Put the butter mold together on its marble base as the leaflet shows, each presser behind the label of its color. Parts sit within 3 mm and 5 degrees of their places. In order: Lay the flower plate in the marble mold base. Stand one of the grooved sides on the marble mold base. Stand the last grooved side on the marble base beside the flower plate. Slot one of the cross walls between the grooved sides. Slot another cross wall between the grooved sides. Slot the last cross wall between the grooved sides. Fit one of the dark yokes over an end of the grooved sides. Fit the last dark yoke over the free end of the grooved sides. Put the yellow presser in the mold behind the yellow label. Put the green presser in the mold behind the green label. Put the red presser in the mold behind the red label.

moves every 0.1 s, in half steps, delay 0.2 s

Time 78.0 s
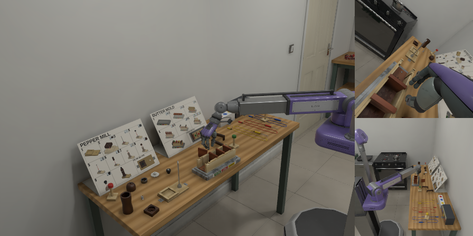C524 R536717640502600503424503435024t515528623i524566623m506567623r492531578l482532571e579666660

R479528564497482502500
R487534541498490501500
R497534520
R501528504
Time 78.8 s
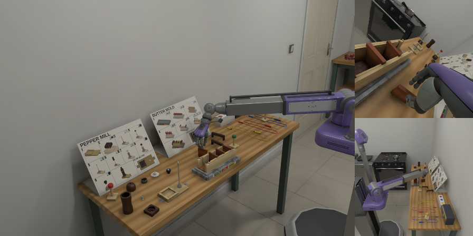C524 R528729660500600500439500421024t515528622i524566623m506567623r492531578l482532571e567677681

R503498500
hold
hold
R503510500500498500500
R503524500
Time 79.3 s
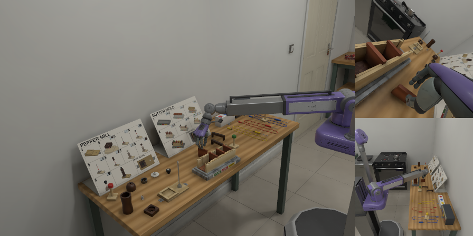C524 R528729660500600500439500421024t515528622i524566623m506567623r492531578l482532571e567677681

R503528500
R503522500
R502510499
R502502499
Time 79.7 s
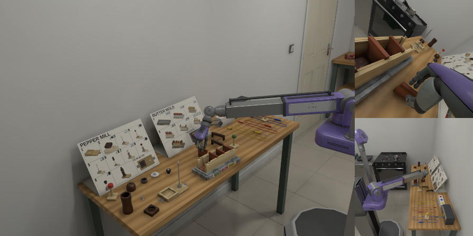C524 R528734660500600500440500420024t515528622i524566623m506567623r492531578l482532571e567681681

R503498500
hold
hold
hold
Rt502512500i498494499m498493500
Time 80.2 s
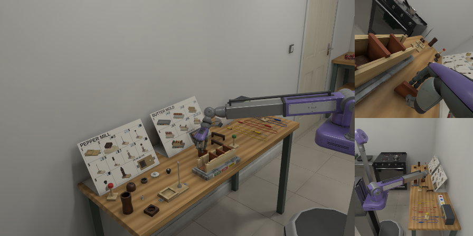C524 R528735660500600500440500420024t515528622i524566623m506567623r492531578l482532571e567682681

hold
Rt501510500i498494499m499492500
Ri499494499
Rt500504500i499494499m500496499
Rt500506499i500494499m500494498
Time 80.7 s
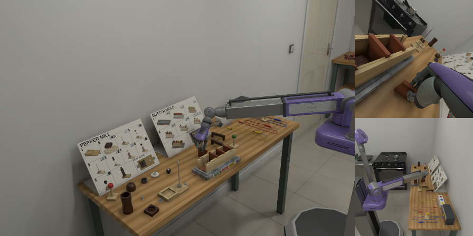C524 R528735660500600500440500420008t516538622i522561622m504560623r492531578l482532571e567682681

Rt500509498i500492498m499494498
Rt500512496i500490497m500493497
Rt500515494i499490497m500494497
Rt500516493
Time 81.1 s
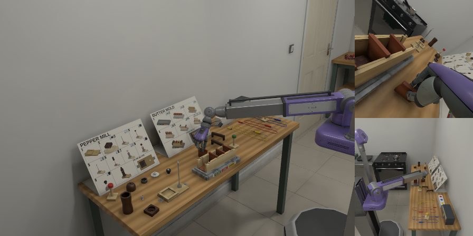C524 R528735660500600500440500420006t516537623i521558622m504558623r492531578l482532571e567682681

hold
hold
R503482500
R502462499
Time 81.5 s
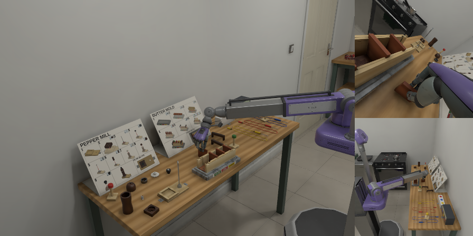C524 R528735660500600500440500420005t515537623i521557622m503557623r492531578l482532571e567682681

R503440493
R503420483500502500500
R503410466500506500500
R504410448500510500500
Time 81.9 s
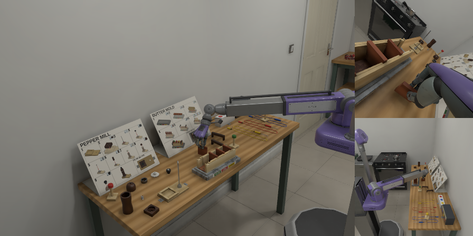C524 R528728660500600500440500420005t515537623i521556621m503557623r492531578l482532571e567676681

R506424429502512499500
R506440412502516499500
R505454400502518499500
R504466399502518499500
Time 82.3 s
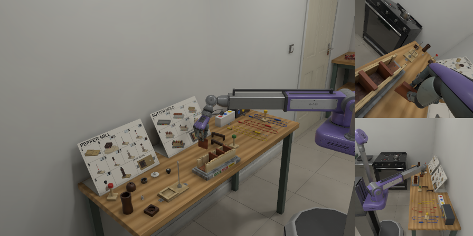C524 R528710649501600501434501425005t515537623i521556621m503557623r492531578l482532571e569660670

R505482408500516500500
R506496422500514500500
R504512443500510500500
R503526463500506500500
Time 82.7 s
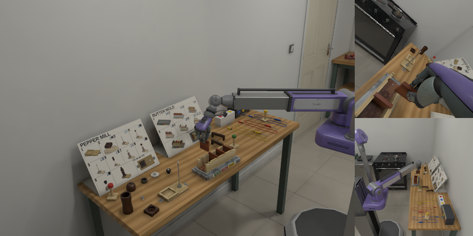C524 R529703627502600502425503434005t515537623i521556621m503557623r492531578l482532571e572654649

R503530483
R502528496
R503516500
R503504500
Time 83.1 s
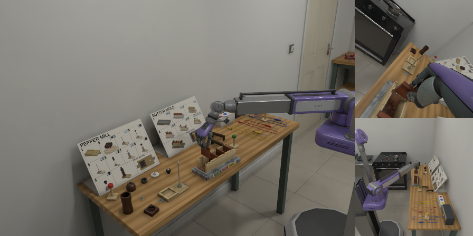C524 R529708618503600502421503438005t515537623i521556621m503557623r492531578l482532571e573658640

hold
hold
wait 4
R500500500500496497500
R500504500501494494500
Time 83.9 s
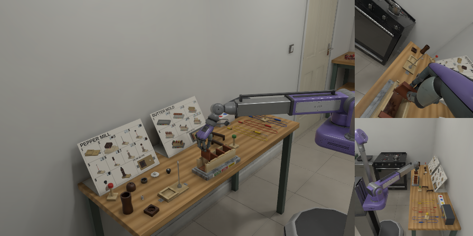C524 R529711618502600502422503438005t515537623i521556621m503557623r492531578l482532571e573660640

R500506500
R503506500
R503508500
R503508500
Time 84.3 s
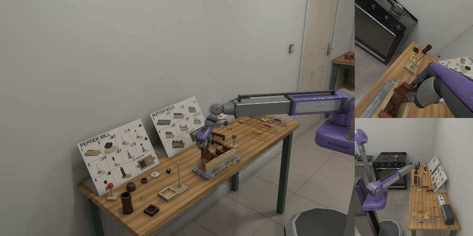C524 R529712618505600503423505436005t515537623i521556621m503557623r492531578l482532571e571661640

R503508500
R503504500
hold
hold
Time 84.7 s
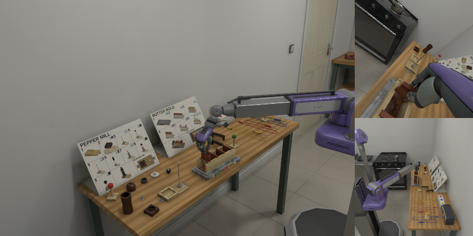C524 R529714618505600502423505436005t515537623i521556621m503557623r492531578l482532571e571663640

R501512502
R501528502
R503534500
R503536500
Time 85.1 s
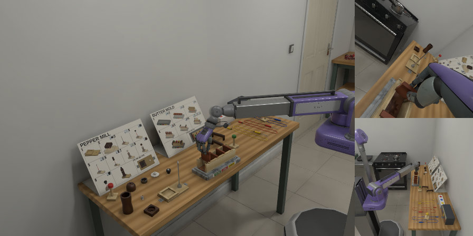C524 R529716618505600502423505436005t515537623i521556621m503557623r492531578l482532571e571664640

R503534500
R503528500
R503516500
hold
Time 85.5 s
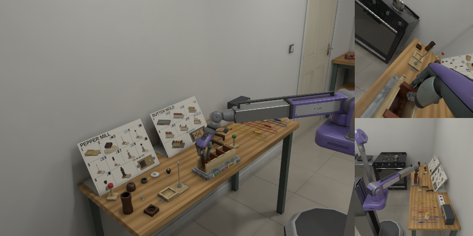C524 R529724618505600502423505436005t515536623i521556621m503557623r492531578l482532571e571671640

hold
Rt499502499i500501500m501500500
R503500500t500499500i500499500m500499500
Ri500499500m499500500
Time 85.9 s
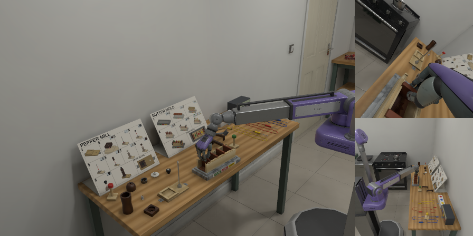C524 R529726618505600502423505436005t515536623i521556621m503557623r492531578l482532571e571673640

R501498502i499500500m499500500
R501496502t500499500i500501500m500501500
R503494500i500501500m500502499
R503480500t500495500i500506501m500505500
R503466500t500493499i501510501m501508500
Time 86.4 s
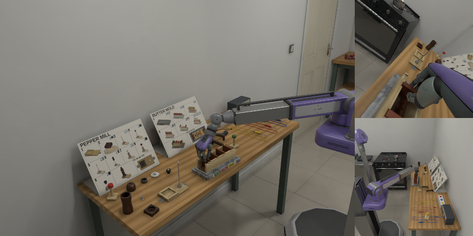C524 R529726618505600502423505436009t515534623i521558622m503558623r492531578l482532571e571673640

R505454507i502509501m502506500
R505450514500504500500t500497499i502504500m503504500
R512458533500512500500i502500500
R518472553500520500500
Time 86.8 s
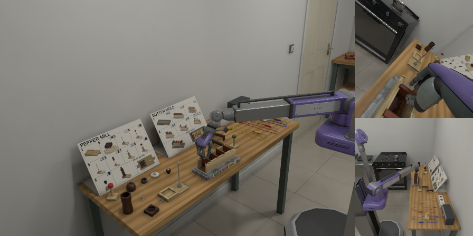C524 R529719619505600502423505436024t515528622i522568623m504566623r492531578l482532571e572666641

R525488576498528501500
R528500588498532501500
R531508596501536502500
R530510594501536502500
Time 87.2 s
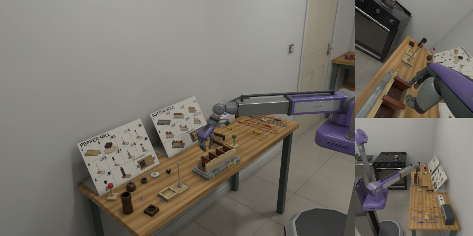C524 R532714629505600501415505448024t515528622i524567623m506567623r492531578l482532571e577663648

R531510596501536502500
R533512597501536502500
R531512596501536502500
R530512594501536502500
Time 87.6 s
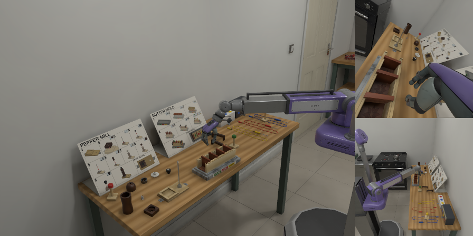C524 R539717650504600500404504473024t515528622i524567623m506567623r492531578l482532571e588665661

R533512597501538502500
R531510596503536500500
R531510596503536500500
R531512596501536502500
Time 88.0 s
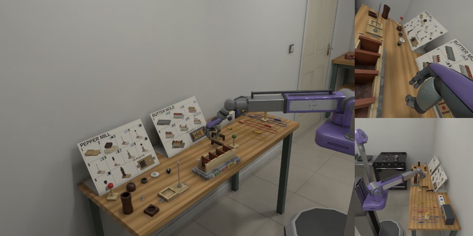C524 R545720671502600498400503500024t515528622i524567623m506567623r492531578l482532571e597668673

R531512596501536502500
R530512594503536500500
R531512596503536500500
R531512596503536500500
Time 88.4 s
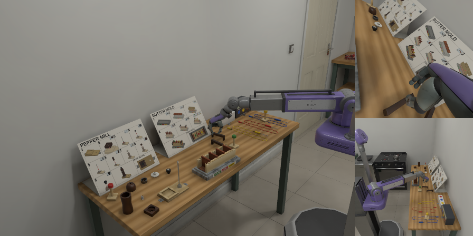C524 R552723693501600498404502528024t515528622i524567623m506567623r492531578l482532571e604671684

R530514589503534500500
R525520580503532500500
R519530558503524500500
R513538535503514500500
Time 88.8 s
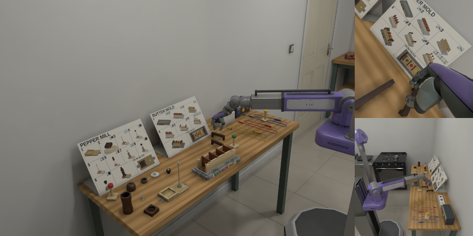C524 R558726713500600499415501552024t515528622i524567623m506567623r492531578l482532571e608674695

R507536520
R505528507502502499500
R503514500
R502502499500500500500
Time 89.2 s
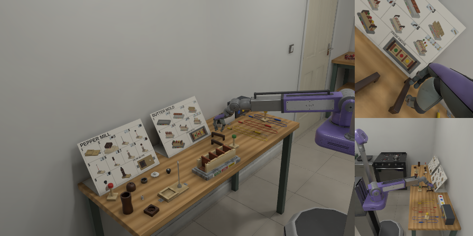C524 R561734722500600500422500562024t515528622i524567623m506567623r492531578l482532571e609681700

hold
hold
Rt507490500i497507500m498493500
Rt507479501i497516501m499486495
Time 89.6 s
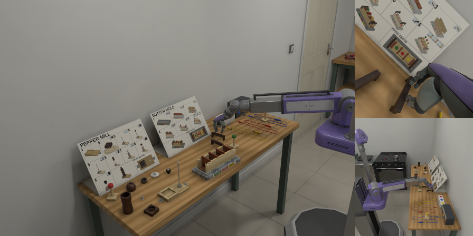C524 R561736722500600500422500563024t515528622i524567623m506567623r492531578l482532571e608682700

Rt507479501i497515500m499486494
Rt504484500i500515499m500486493
Rt502485500i500511499m501487492
Rt500486499i501510498m501488491
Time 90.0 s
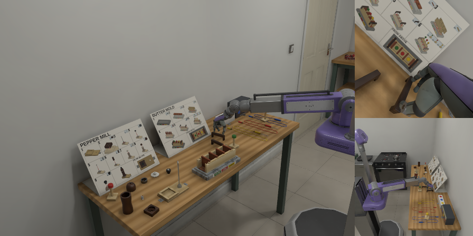C524 R561736722500600500422500563045t522508623i521582624m504553618r492531578l482532571e608682700

Rt499486499i500509498m501488491
Rt499490498i501509498m502489490
Ri501509497m500492491
Ri501509497
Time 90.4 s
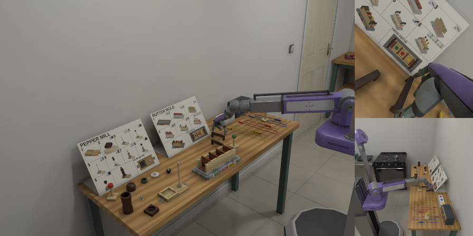C524 R561736722500600500422500563061t523490622i521595621m505537607r492531578l482532571e608682700

Ri500509497m499498495
Ri500509496m500499495
R503500500i500509496m500499495
R503512500m500499495
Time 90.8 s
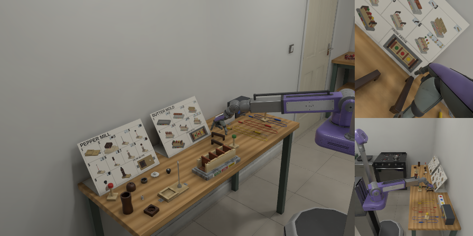C524 R561736722500600500422500563067t522487621i522607618m505531598r492531578l482532571e608682700

R502526499m500499495
R502528499m500500495
R503522500m500500496
R503512500
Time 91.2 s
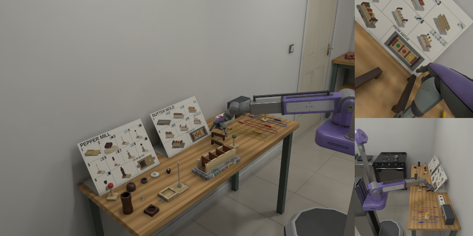C524 R561740722500600500422500563070t522487621i522614614m505530592r492531578l482532571e608685700

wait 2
R503498500
Rt500501501i499492504
Rt499507501i499490504
Ri499490504
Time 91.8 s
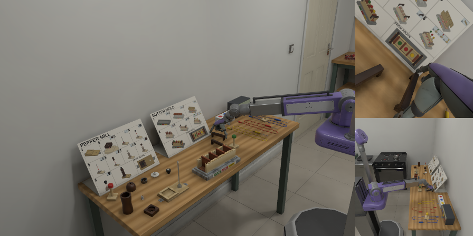C524 R561742722500600500422500563070t522487621i522614614m506530589r492531578l482532571e608688700

Ri500492503
Rt500507500
Rt500509500i500493503
Rt500511500i499490504
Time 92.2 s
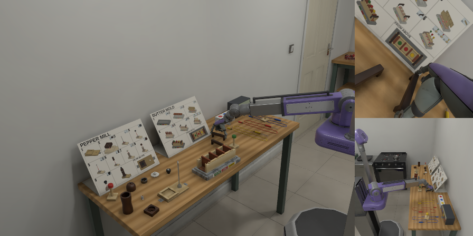C524 R561742722500600500422500563062t522491622i521606618m506530589r492531578l482532571e608688700

Rt499513500
Rt499514500
hold
hold
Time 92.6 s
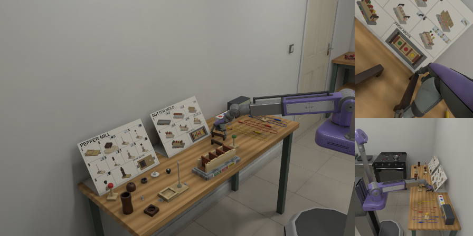C524 R561742722500600500422500563060t522494622i521607617m506530589r492531578l482532571e608688700

R502482499
R501464494
R495450479
R488440459500502500500
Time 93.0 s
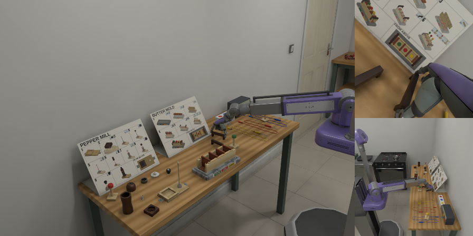C524 R561740722500600500422500563059t522494622i521608617m506530589r492531578l482532571e608687700

R481442432500504500500
R474450413500504500500
R472460402500504500500
R471466401500506500500
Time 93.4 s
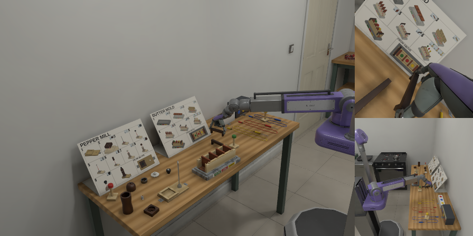C524 R557729710500600500423500564059t522495622i521608617m506530589r492531578l482532571e606677692

R469470399500506500500
R468472397500504503500
R469472399500504503500
R469472399500506500500
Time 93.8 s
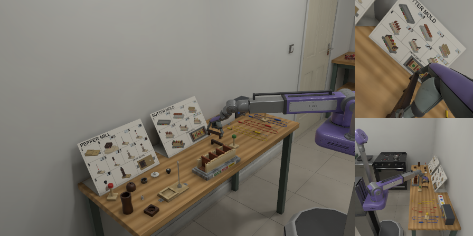C524 R550721688500600501426499567059t522495622i521608617m506530589r492531578l482532571e599671672

R468472400
R468470400500504500500
R469472399500506500500
R471472401500506500500
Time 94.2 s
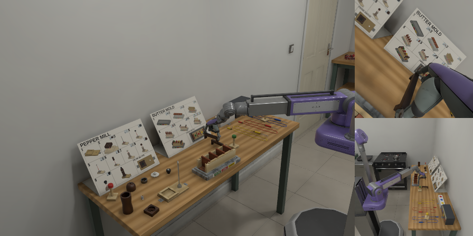C524 R542716666500600501429499570059t522495622i521608617m506530589r492531578l482532571e592666652

R469472399498504501500
R469472399498504501500
R469476399500504500500
R469482399500506500500
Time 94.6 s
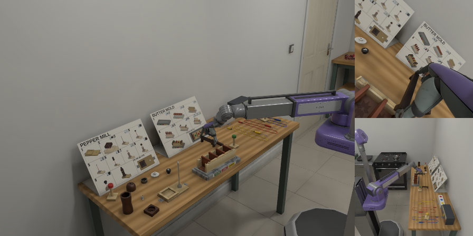C524 R535710643499600501432499573059t522495622i521608617m506530589r492531578l482532571e583661632

R472494409
R476508421498504501500
R484528443
R490540465
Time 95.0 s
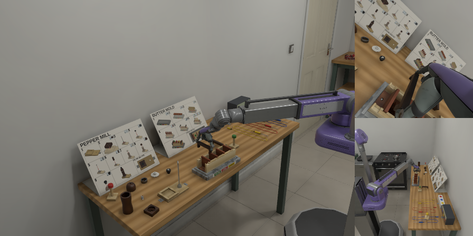C524 R529708622500600502434498575059t522495622i521608617m506530589r492531578l482532571e575659612

R497540485500500500500
R502530499
R502516503
R501504502
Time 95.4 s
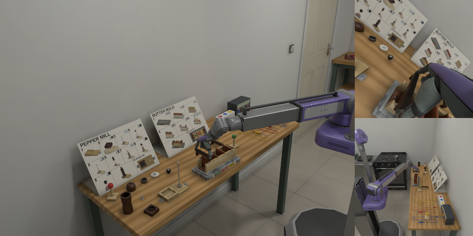C524 R526716615500600502435498576059t522495622i521608617m506530589r492531578l482532571e572665604

hold
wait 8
R503500500
R503504500498500501500
R503506500498500504500
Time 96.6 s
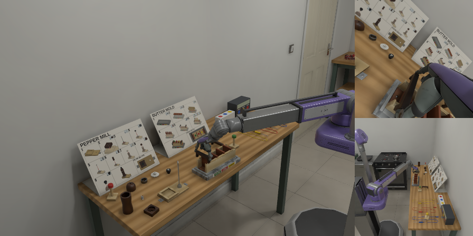C524 R526718615500600502435498576059t522495622i521608617m506530589r492531578l482532571e572667604

R503506500498500504500
R503506500
R503508500497500502500
R504508502
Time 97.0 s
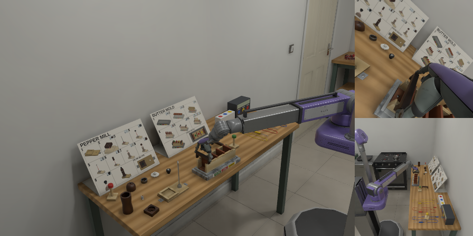C524 R526720615498600500435498576059t522495622i521608617m506530589r492531578l482532571e573669604

R502506503498500504500
R501506502498500504500
R503508500
R503508500497500502500
